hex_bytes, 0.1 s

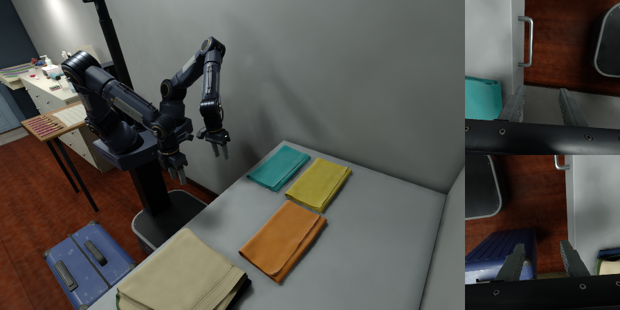R -255 613 730, 3 100 -2, 74 -3 -67, 50. L -100 647 912, 11 99 -9, -74 14 65, 47. Base. Camera 1600, -4 58 81, 100 8 0

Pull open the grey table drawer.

8008008008008008008B78498208B68A07FD7F3A2E800800800
